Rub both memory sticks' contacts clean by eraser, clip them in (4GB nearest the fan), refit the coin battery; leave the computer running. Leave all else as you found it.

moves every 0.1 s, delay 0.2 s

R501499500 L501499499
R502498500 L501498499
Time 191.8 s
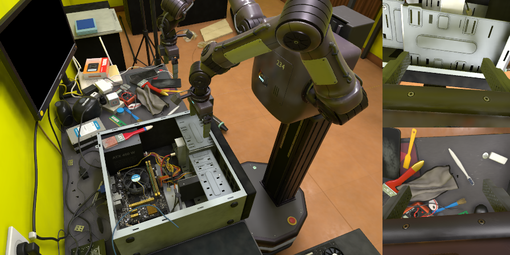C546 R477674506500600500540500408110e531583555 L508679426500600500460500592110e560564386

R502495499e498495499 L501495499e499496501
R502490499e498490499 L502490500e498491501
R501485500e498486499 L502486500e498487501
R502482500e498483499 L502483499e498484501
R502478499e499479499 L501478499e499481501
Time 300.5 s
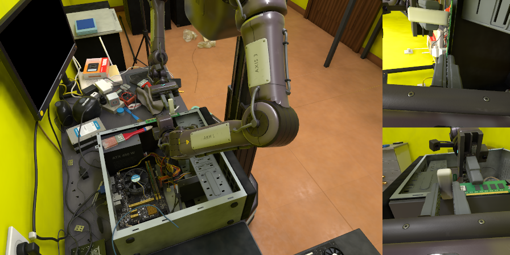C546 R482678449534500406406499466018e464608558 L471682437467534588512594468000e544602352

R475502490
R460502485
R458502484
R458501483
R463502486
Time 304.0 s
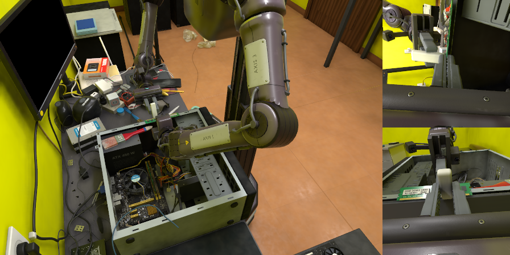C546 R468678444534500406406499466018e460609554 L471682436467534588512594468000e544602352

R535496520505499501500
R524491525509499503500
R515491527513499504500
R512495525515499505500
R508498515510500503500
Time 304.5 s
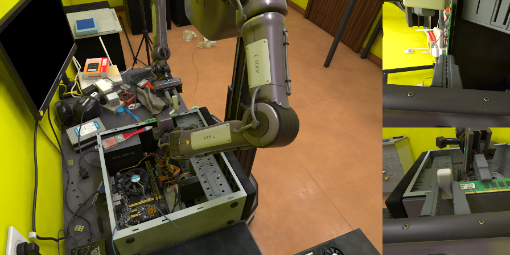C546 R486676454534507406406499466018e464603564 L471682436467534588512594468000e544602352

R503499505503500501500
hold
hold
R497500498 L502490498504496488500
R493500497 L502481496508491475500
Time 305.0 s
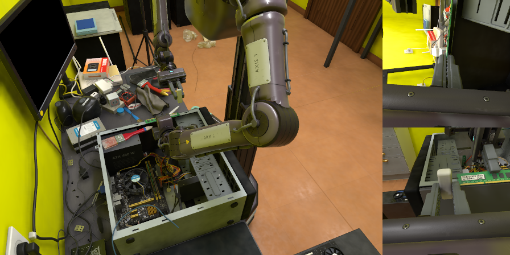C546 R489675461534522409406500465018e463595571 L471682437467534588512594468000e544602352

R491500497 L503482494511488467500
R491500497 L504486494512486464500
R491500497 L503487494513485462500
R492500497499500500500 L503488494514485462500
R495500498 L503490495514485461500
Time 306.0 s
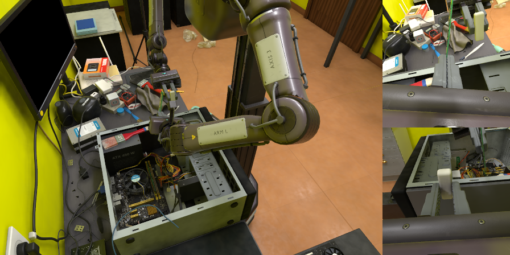C546 R483675458534521408406500465018e462596569 L473670431467534588594522527000e553597350

L500504503513485462500
L499506505513485462500
L499509506514485461500
L499511506514485461500
L499511507513485462500
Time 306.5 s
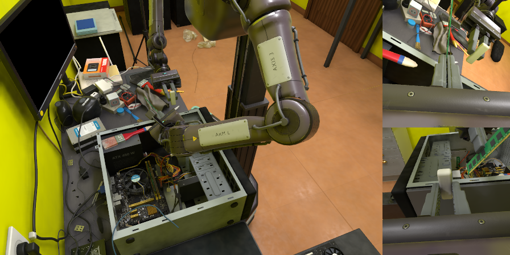C546 R483675458534521408406500465018e462596569 L473671432467534588571448547000e555601354

L499511507513486463500
L498511506512487465500
L499512505510489470500
L500511503506493483500
L501510502
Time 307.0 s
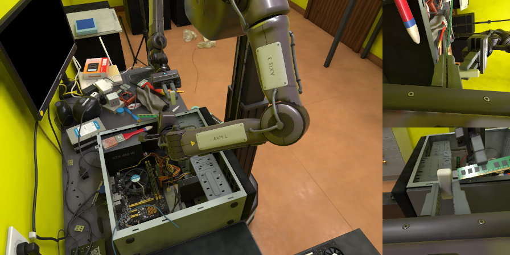C546 R483675458534521408406500465018e462596569 L471677436467534588504407538000e555609361

L501506501500500499500
L501501500500500500500
hold
hold
R493501488494500497500
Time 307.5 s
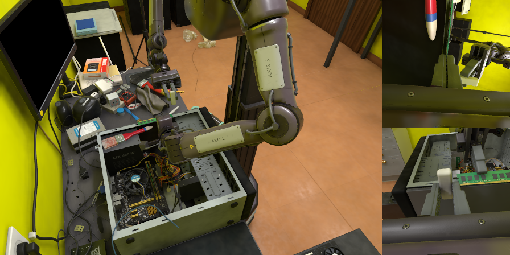C546 R483675458534521408406500465018e462596569 L471682437467534588488406532000e554612364

R486502476488500495500
R484503473486500495500
R486504477489500497500
R494505486494500498500
R499504494
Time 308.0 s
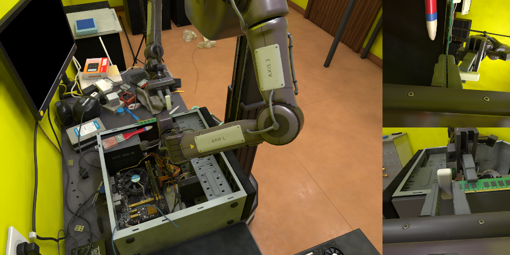C546 R478676450535506407406501465018e462605561 L471682437467534588488406532000e554612364

R501503499
hold
hold
R485501495
R470502489
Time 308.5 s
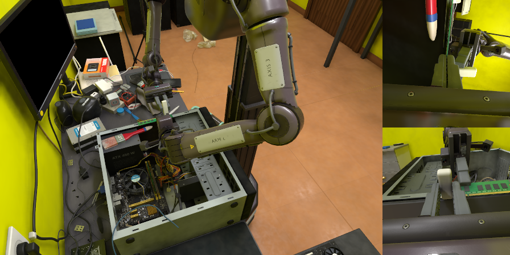C546 R476678446535499406406500465018e462609556 L471682436467534588488406532000e554612364

R460502485
R461502485
R459502484
R465502486
R491502495
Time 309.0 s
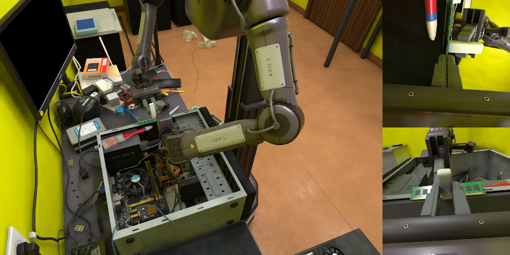C546 R463678442536499407407501464018e458610550 L471681436466534588488406532000e554612364

R520502506
R539502512
R547502515
R547502515
R540502512
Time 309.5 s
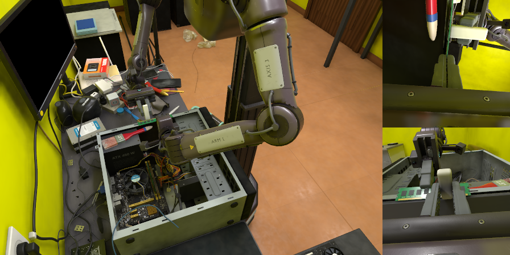C546 R461678441534500406406499466018e458610550 L471682436467534588488406532000e554612364

R513502503
R484502493
R465502486
R457502483
R458502484
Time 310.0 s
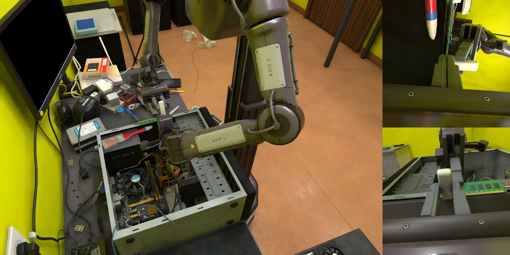C546 R472678445536499407407501464018e460609554 L471681436466534588488406532000e554612364

R465502486
R493502496
R521502505
R541501512e515500518
R548502515e515500518
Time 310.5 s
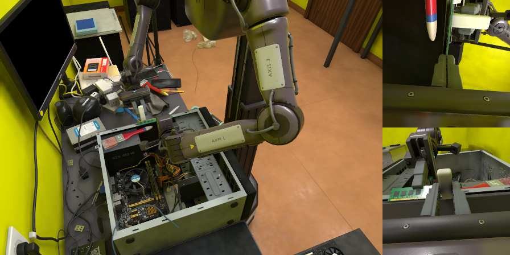C546 R455678439536499407407500464018e455610547 L471682436466534588488406532000e554612364

R548502515
R541502513
R513502503
R483502493
R464502486
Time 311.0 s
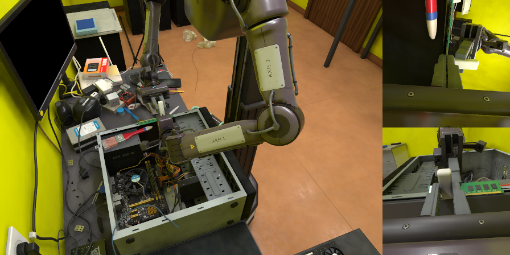C546 R474678446534499406406500466018e462609556 L471682436467534588488406532000e554612364

R459502484
R458502484
R464502486
R492501495
R520502505
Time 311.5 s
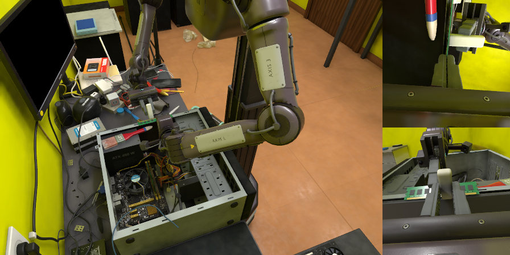C546 R460678441537498407407501463018e457611548 L471682436466534588488406532000e554612364

R540501512
R547502515
R546502515
R539502512
R511501502
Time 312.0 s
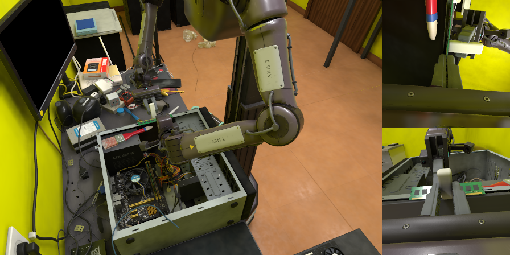C546 R467678443534499406406500466018e460610553 L471682436467534588488406532000e554612364

R482501492
R463502485
R458502483
R457502484
R463502485
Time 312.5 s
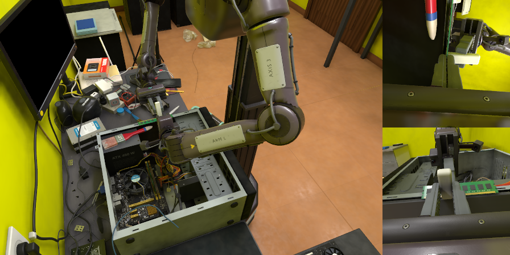C546 R468678444537499407407501463018e459610552 L471681436466534588488406532000e554612364

R490501494
R519501504
R539502512
R546502515
R547502515
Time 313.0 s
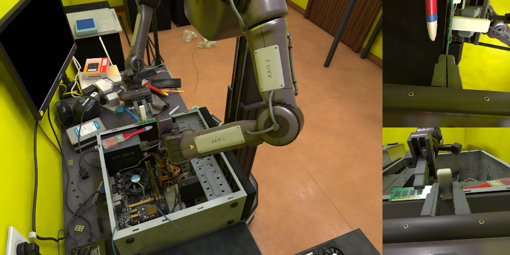C546 R458678439535500406406500465018e456610549 L471682436467534588488406532000e554612364

R540502512
R512502503
R483502493
R464502486
R457502484
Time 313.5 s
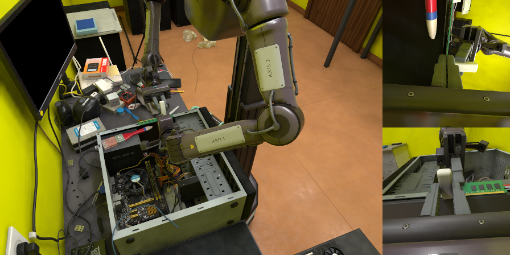C546 R474678446535499406406501465018e461609555 L471682437467534588488406532000e554612364

R456502484
R465501485
R492501495
R522501506
R541502513e516500517
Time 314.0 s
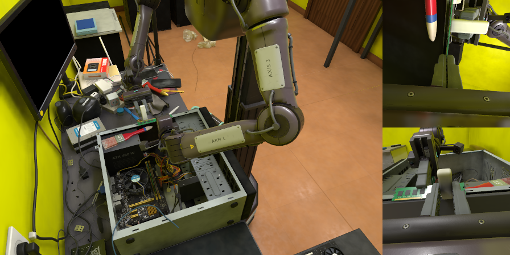C546 R455678439537499407407501463018e455610546 L471682436466534588488406532000e554612364

R547502515
R548502515
R541501512
R513502503
R484502493
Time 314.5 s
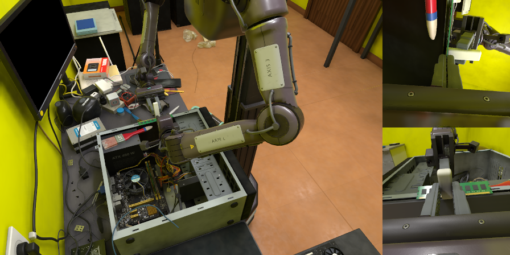C546 R470678444534499406406499466018e461610554 L471682437467534588488406532000e554612364

R464502486
R458502484
R458502484
R465501486
R492501495
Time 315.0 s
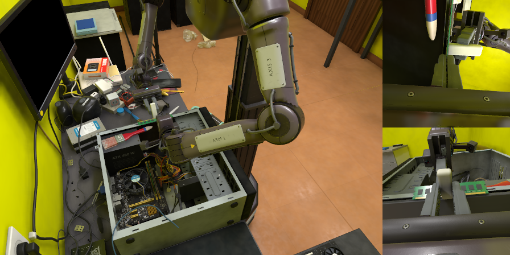C546 R464678442537498407407501463018e458610550 L471682436466535588488406532000e554612364

R523501505
R541501512
R548502516
R548502516
R543501513
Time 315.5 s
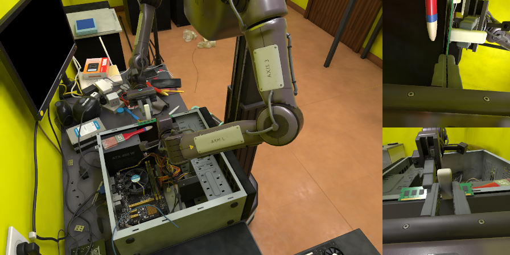C546 R462678441534500406406500466018e458610551 L471682436467534588488406532000e554612364

R529501508
hold
hold
R505502501
R503502500
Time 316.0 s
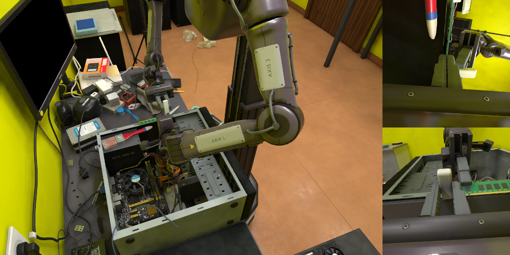C546 R477678447534499406406500466018e463609557 L471682437467534588488406532000e554612364

R489502495
R473502490
R459502485
R459501483
R455502483
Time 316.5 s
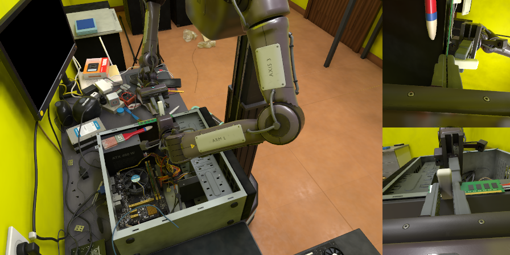C546 R471678445537499407407501463018e460609554 L471681436466535588488406532000e554612364

R453502483
R495501495
R521502505
R541501512
R547502515
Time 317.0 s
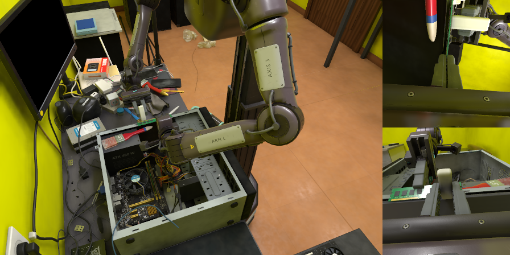C546 R456678439535499406406500465018e455610547 L471682436466534588488406532000e555612364

R547502514e513499514
R540502512e512500512
R513502503
R483502493
R464502486
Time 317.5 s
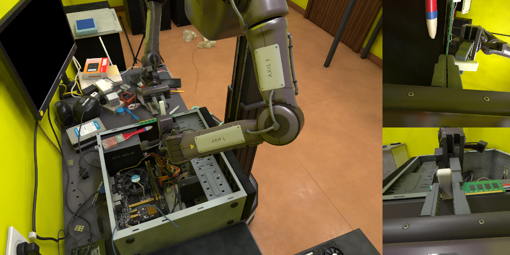C546 R474678446534499406406500466018e462609556 L472682437467534588488406532000e554612364

R457502484
R457502483
R464501485
R491501495
R521501505
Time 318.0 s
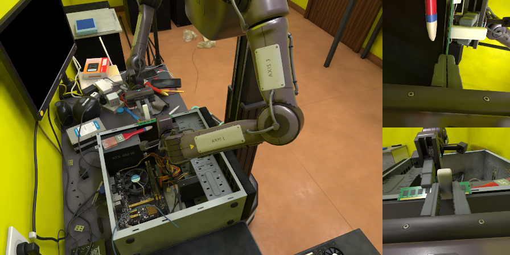C546 R457678439537499407407501463018e457611548 L471681436466534588488406532000e554612364

R541501513
R548502515
R547502515
R541502513
R514502504
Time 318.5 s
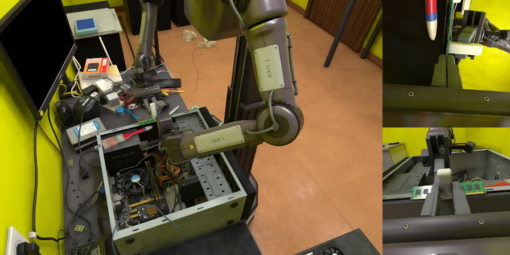C546 R468678443534500406406499466018e459610553 L471682436467534588488406532000e554612364

R485501493
R466501486
R460502484
R459502484
R466501486
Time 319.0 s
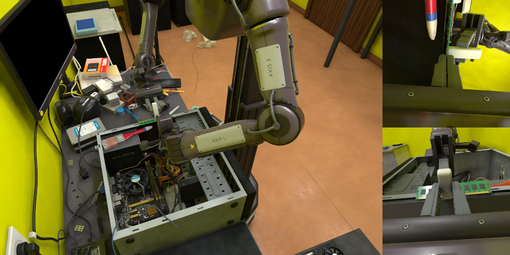C546 R465678442536499407407501464018e459610552 L471681436467534588488406532000e554612364

R493502496
R523501506
R543501513
R549502516
R548502516
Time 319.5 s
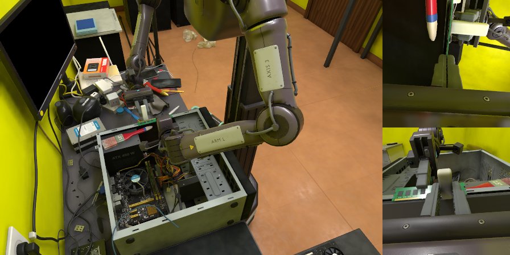C546 R459678440534500406406500466018e457610549 L471682436467534588488406532000e554612364

R545500516
R535495520505498501500e509488522
R521490524509499503500e504477528
R513491527512500504500
R511495525514500505500
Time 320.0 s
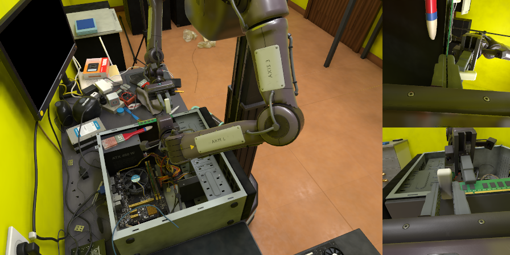C546 R479676450535505406406500465018e463607559 L471682436467534588488406532000e554612364

R507498515510499503500
R504499505
R502499500500500500500
hold
hold
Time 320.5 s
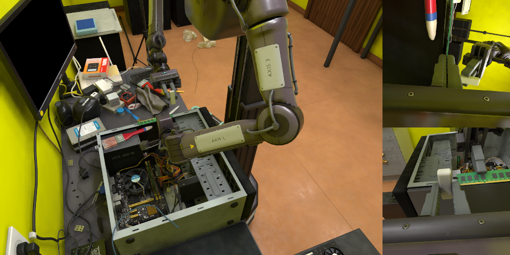C546 R483675459535522409407501465018e462596569 L471682437467534588488406532000e554612364

R494499506507507487500 L501490493493505504500
R488497511515514475500 L501482484486510508500
R486497513518516471500 L501483478481514511500
R486497512518516470500 L502489475478515513500
R486497513518516470500 L501492473477516514500
